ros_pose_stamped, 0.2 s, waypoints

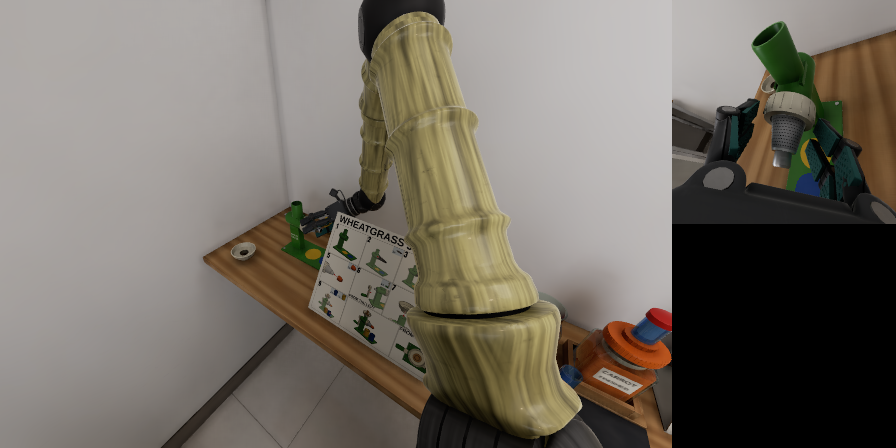R 724 -444 133, 56 62 -54, 20 -74 -64, 72. Base. Head -39 34. Camera 119 -57 636, 64 -52 -56, -63 -78 0
pose: {position: {x: 0.7235, y: -0.4442, z: 0.1326}, orientation: {x: -0.879, y: 0.014, z: -0.315, w: 0.358}}
gripper: {position: 0.0719}
base: {forward: 0.0000, left: 0.0000, turn_left: 0.000}
head: {pan: -0.684, tilt: 0.599}

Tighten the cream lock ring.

pose: {position: {x: 0.7237, y: -0.4446, z: 0.1322}, orientation: {x: -0.899, y: -0.033, z: -0.366, w: 0.240}}
head: {pan: -0.682, tilt: 0.599}
